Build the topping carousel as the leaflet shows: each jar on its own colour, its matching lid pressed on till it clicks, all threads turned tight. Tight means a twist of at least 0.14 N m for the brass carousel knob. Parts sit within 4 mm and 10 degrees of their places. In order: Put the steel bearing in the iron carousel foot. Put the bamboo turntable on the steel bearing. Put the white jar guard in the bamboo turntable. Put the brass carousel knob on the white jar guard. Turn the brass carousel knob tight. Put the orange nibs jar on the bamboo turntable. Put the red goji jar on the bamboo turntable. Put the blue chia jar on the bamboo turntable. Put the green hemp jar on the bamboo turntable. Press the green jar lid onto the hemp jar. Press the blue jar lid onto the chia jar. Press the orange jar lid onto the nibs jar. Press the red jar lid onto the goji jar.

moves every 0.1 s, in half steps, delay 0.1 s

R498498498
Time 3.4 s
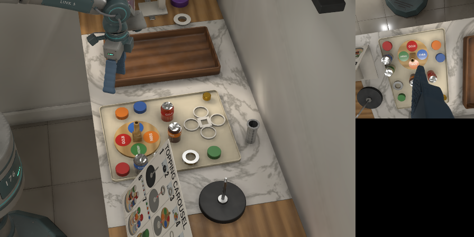C549 R467812570500600501522499597090e380719544

E510506
E534521
E567542
E599562
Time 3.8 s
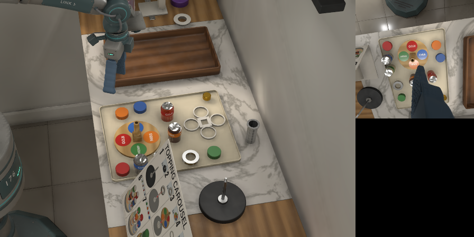C549 R467812570500600500522500597090e380719544

E620576
E625579
E614572
E588555
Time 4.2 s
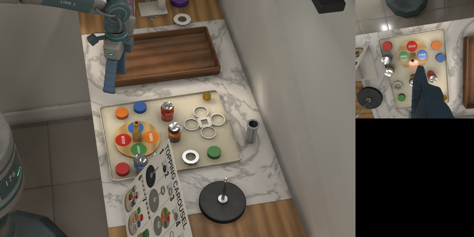C549 R467812570500600500522500598090e380719544

E553533
hold
hold
hold
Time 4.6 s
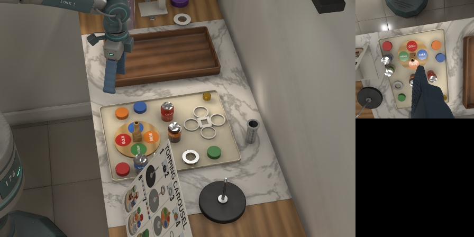C549 R467812570500600500522500598090e380719544

hold
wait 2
B501501500
B509505500
B523511500
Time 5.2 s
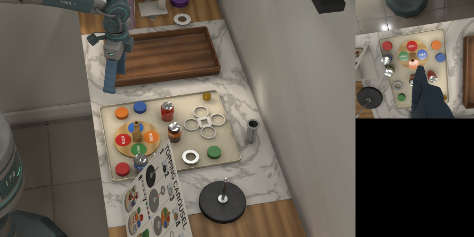C549 R467812570500600501522499598090e382719545

B536517500
B543521501
B544522501
B538519500
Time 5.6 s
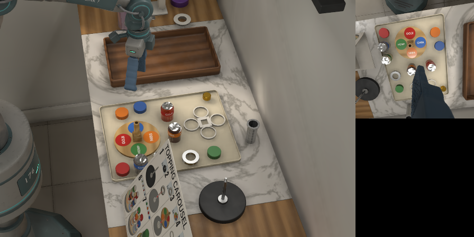C549 R488812575500600501522500598090e401719549

B526513500
B511506500
hold
hold
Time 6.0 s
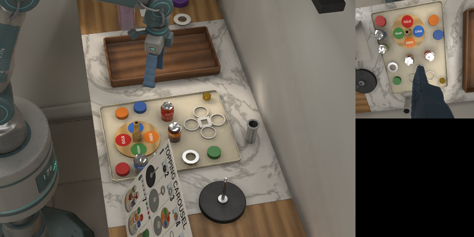C549 R494812577500600500522500598090e407718551

hold
hold
hold
hold
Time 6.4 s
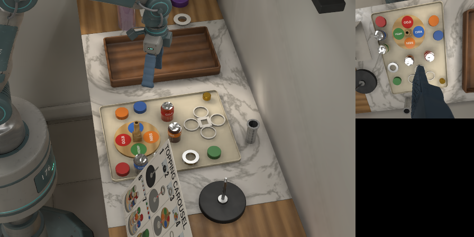C549 R494812577500600500522500598090e408719551

hold
R502504491500482500500
R510510481500460500500
R518518473500438500500
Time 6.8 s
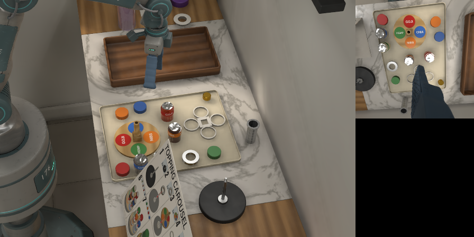C549 R495813576500600500512500599090e408719551

R523522464500420500500
R526526459500408500500
R526528459500404500500
R524528458494402504500
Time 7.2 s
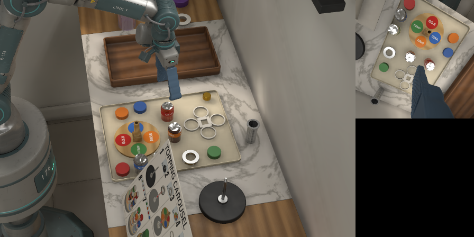C549 R501819568499600500452499588090e413721550

R524528456488404507500
R525526457480406509500
R525524455471408511500
R525524455460410508500
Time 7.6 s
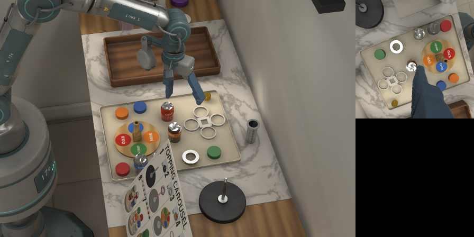C549 R507825559497599488406501534090e421725550

R528522457453412502480
R528518457450416499500
R527520460448418496500
R527534463450424494500
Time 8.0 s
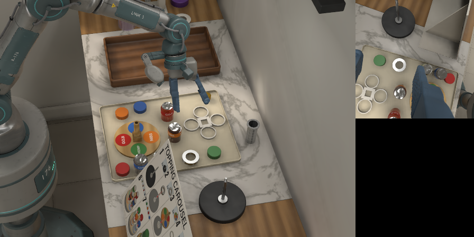C549 R514832548516587454407497462070e425728556

R525548470455432493500
R516564482469452495500
R506574492483472496500
R502576496492486498500
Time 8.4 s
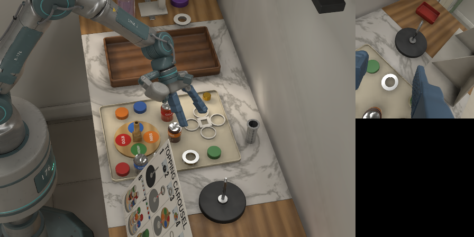C549 R518843544537575444426487434070e427730558

R498572497495492499500
R496564497
R496558497
R497544499
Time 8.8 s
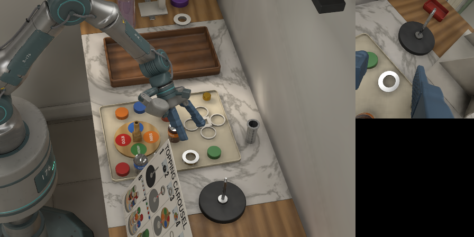C549 R519860543540572444429485431070e438739562

R497530499
R496512500
hold
hold
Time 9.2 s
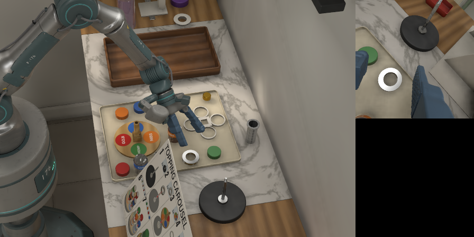C549 R519865544540572444429486431070e441741563

hold
R499498498
hold
R496496497
hold
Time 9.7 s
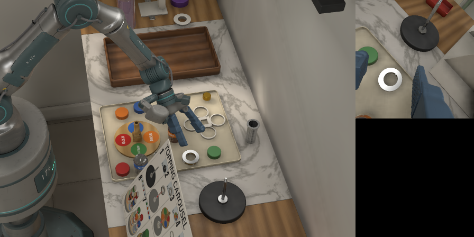C549 R519865544540572444429486431070e441741563

R496496497
hold
hold
R500516496
R504538494
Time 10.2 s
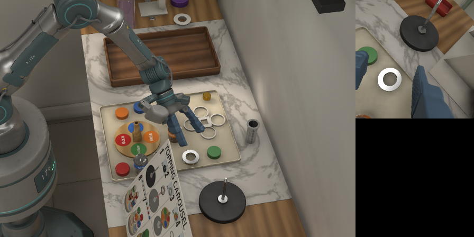C549 R519865543541572444429486431070e441742563

R507556492
R506562490
R503562492
R500554496
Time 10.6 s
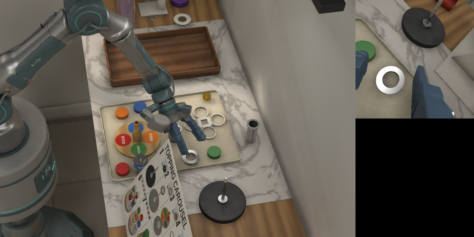C549 R521878542540572443429485431070e449751564

R500540500
R501524502
R498510501
R497502499
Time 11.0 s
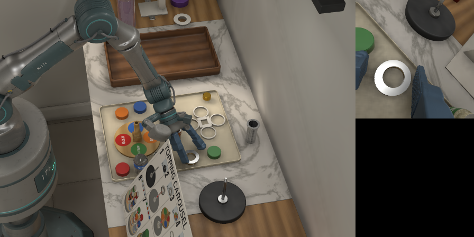C549 R521886542540572443429486431070e453755565

hold
R499498498500500500460
R499496498500500500460
R497496499500500500460
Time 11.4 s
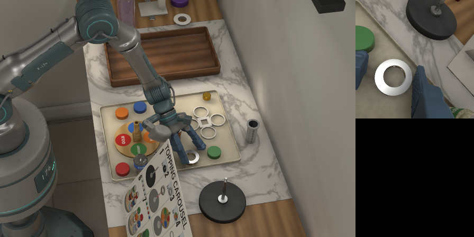C549 R521886542540572444429486431070e453756565

R497496499502500499460
R497498499502500499490
R497498499500500500490
R497498499500500500490
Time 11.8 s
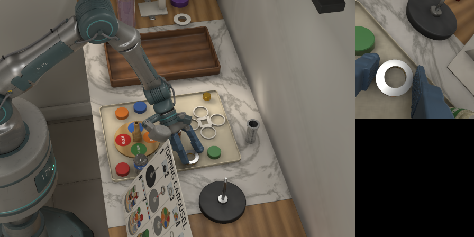C549 R521886542540572444429486431056e453756565

hold
hold
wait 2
R497478499
R498454496
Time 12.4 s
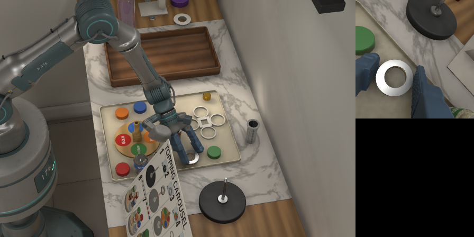C549 R521886542540572444429486431056e453756565

R500424491500502500500
R506406484500504500500
R515400471500510500500
R523406455500516500500
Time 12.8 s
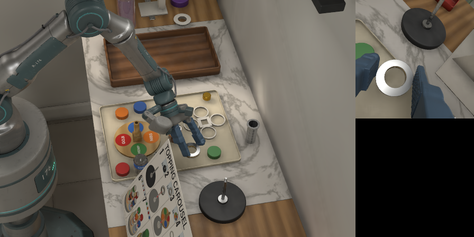C549 R523869540539572443428486432056e444744560

R530418441500520500500
R536428426499524498500
R541442418499526498500
R544452413499528498500
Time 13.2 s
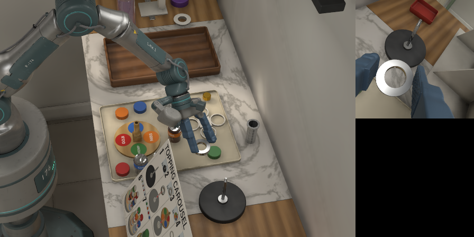C549 R530853526529573438418486445056e443741553

R544458413497528500500
R541460416499528498500
R535468426499524499500
R529476440499518499500
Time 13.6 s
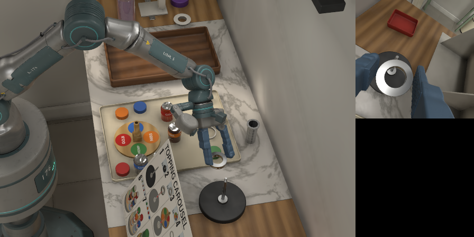C549 R540844508515573433408486464056e450748545

R517496465498512499500
R505512484
hold
R497500500
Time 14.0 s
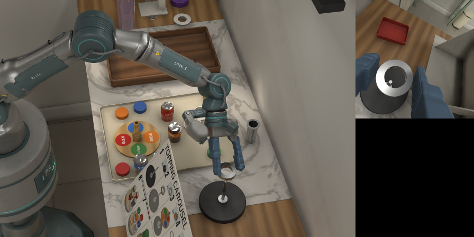C549 R544845501510573432406485471056e454752543

hold
hold
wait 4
R496496499
hold
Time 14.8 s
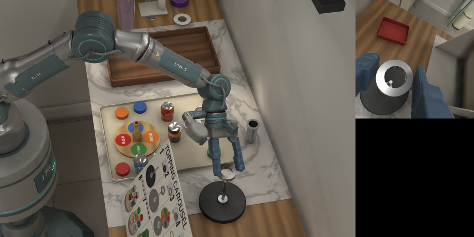C549 R544845501510572432406485470056e454752543

hold
hold
R500514503
R501534506
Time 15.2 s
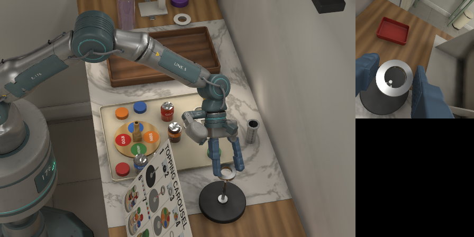C549 R543846501510573432406485470056e454753543

R501558506500500497500
R498576503
R497584500
R497584500500500500500
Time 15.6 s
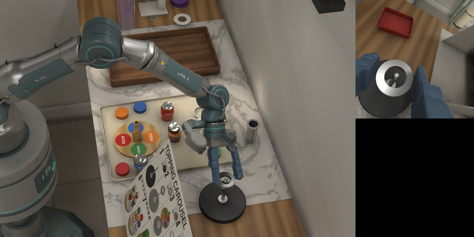C549 R544862502511572432405486471056e460760544

R496572499
R496558499
R496538499
R497524500
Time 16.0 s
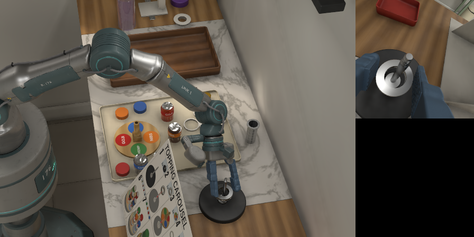C549 R544875502510572431405486471056e463767544

R498510499
hold
hold
hold
R498506499
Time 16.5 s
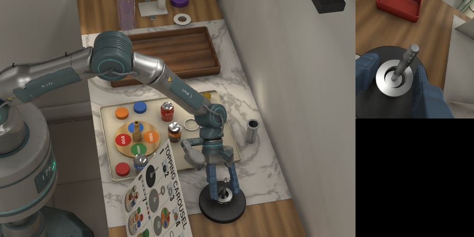C549 R544878502510572431405486471056e465769544

R498514499
R497516498
R498512499
R497510500
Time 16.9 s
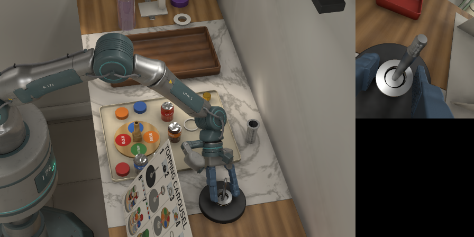C549 R544881502510572431405486471056e466771544

R497514500
R497522500
R496526499
hold
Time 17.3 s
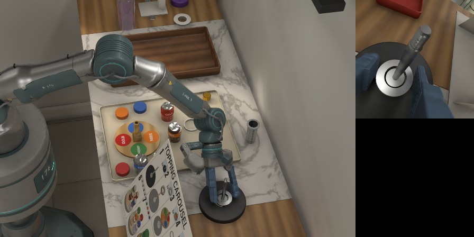C549 R544883502511572431405487471056e466773544

hold
R497502498
R497490498
R497488498
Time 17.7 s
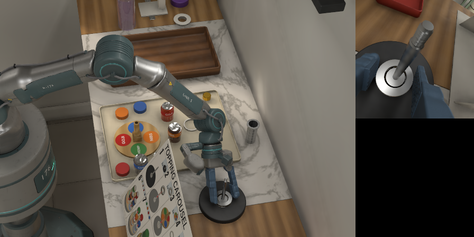C549 R544883502511572432405487471056e466773544

hold
R496488499
hold
R496490499501500498514
hold
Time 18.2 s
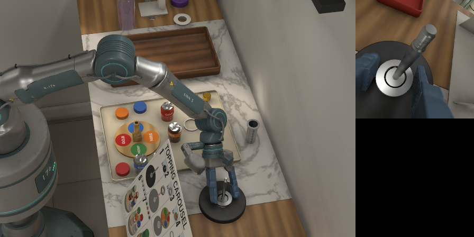C549 R544883502510572431405485471056e466773544

hold
R497494500
R498496499
R497480498
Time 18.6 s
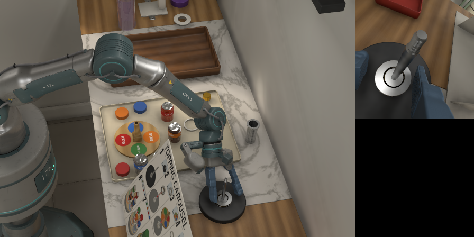C549 R544881502510572432405486471070e466772544

R492456497
R494426498
R496406499500500500500
R497394500
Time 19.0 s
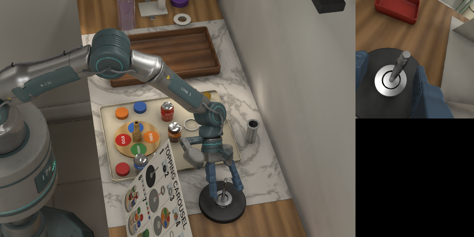C549 R543870502511572432405486471070e461762543

R496390502
R485394514
R466406529501502498475
R446430549500504497500
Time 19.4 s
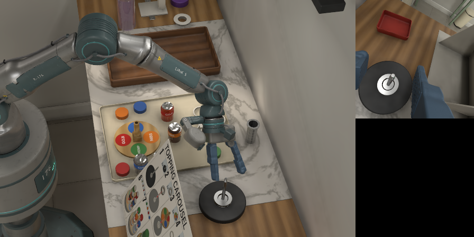C549 R542850503511573432405486471070e454753544

R430456563500504497500
R424482572501504496500
R420500574502504497500
R419514575502506497500
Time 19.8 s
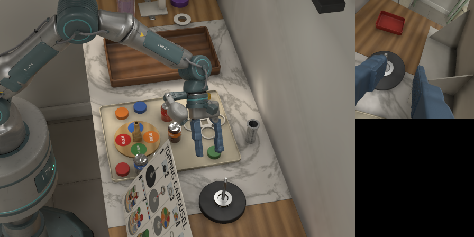C549 R528839516512572432404490472045e442740550

R420520574502506497500
R422524574504504497500
R421526572504504497500
R422530572504506497500
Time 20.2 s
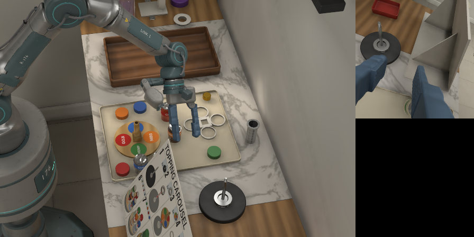C549 R511843533512573433403493475045e434734558

R422530573503506497500
R422528572503504497500
R420528573503504497500
R422528573503504497500
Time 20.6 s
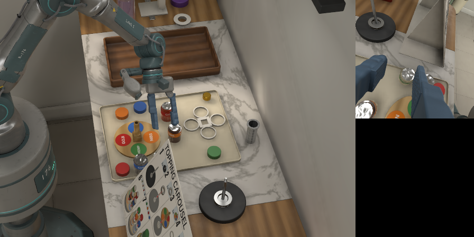C549 R493850551513574433403497478045e427732568

R426528569503504497500
R436528559502504499500
R449526545502504499500
R469526526
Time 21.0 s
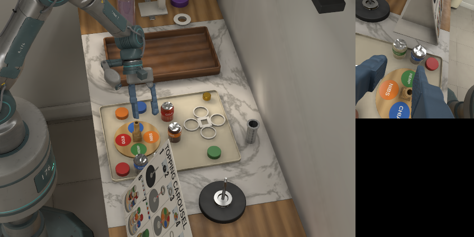C549 R479856563513574434402499480045e424732575

R486526509
R494516501
hold
R496498499
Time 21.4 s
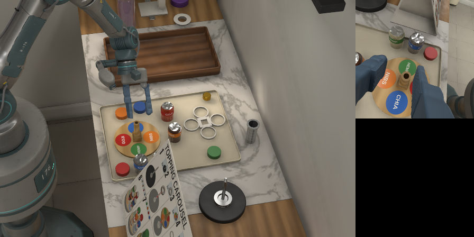C549 R475861567512574434402500481045e425734579

hold
R498500498
R498512491
R497526487
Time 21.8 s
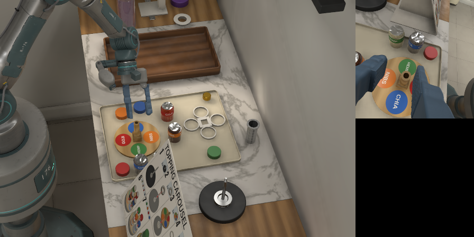C549 R475862567512574434402500481045e425735579

R496536489
R497538495
R498536498
R502530500
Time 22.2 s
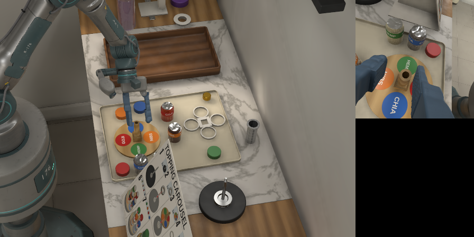C549 R475871565512574434402499481045e430740581

R502526500
R500520500
R498510498
hold
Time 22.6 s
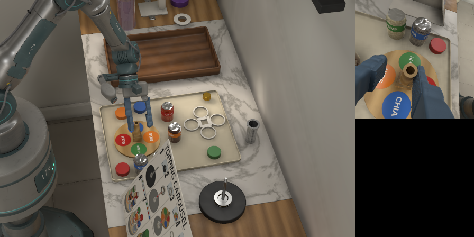C549 R476875566512574434402499481045e433743583

hold
R498496500500500498460
R498496500500500498460
R496498497500500500460
hold
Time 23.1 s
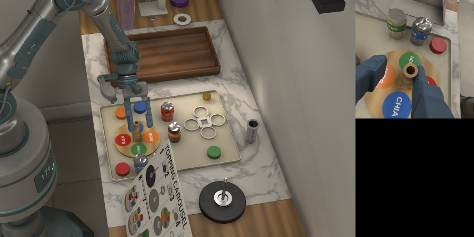C549 R476875566513574434402500481045e433743583

hold
hold
R498498500500500500465
hold
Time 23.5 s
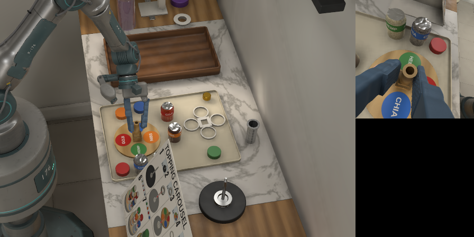C549 R476875565513574434402500481018e433743583

hold
hold
R498476500
R498452498
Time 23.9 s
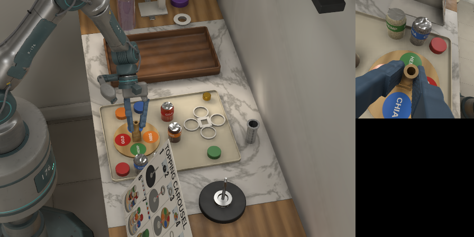C549 R476874566513574434402500481018e432742583

R498424498
R498404498
R503392495
R508390491
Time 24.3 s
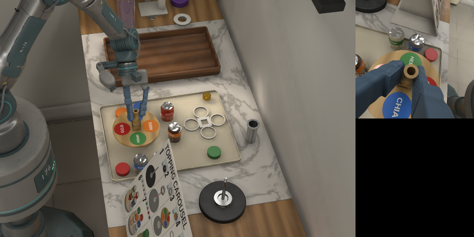C549 R476855565513575435402500481018e421731575

R513390486
R518392481
R525396477498498498500
R531398470
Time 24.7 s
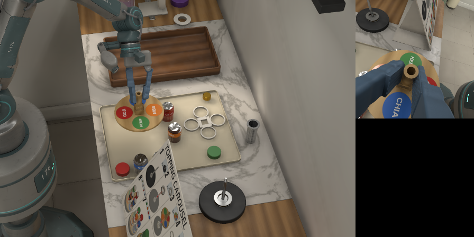C549 R480834562512575435402500481018e413724567

R540404464498498500500
R548412457
R556422449498496500500
R563430443
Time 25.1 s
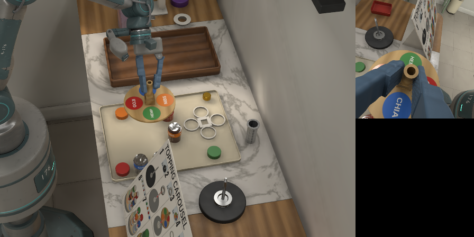C549 R491813553514575435402499479018e408720558

R567440438499496498500
R572452436499494498500
R575464433499494498500
R577472430499494498500
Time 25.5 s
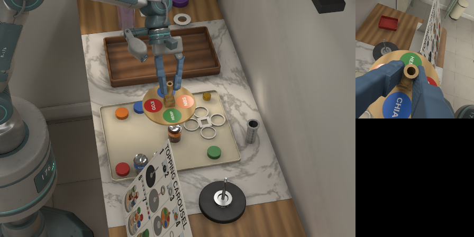C549 R508802539516575435403499476018e413721554

R578476428
R579482429499494498500
R578490433
R574500435500494500500
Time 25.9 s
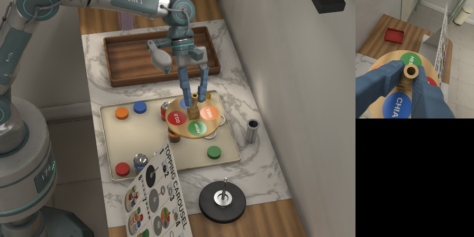C549 R523799525518574436404500473018e420724551

R571512438
R566524442499496497500
R555540451499496497500
R543552460499496497500
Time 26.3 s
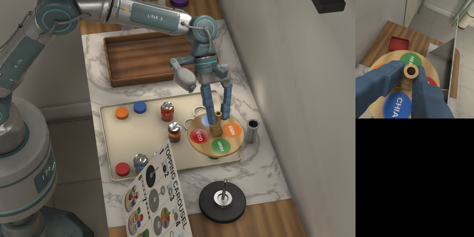C549 R539802512519575436405499470018e433732546

R534560470501496498500
R527564478
R518566485
R510564489
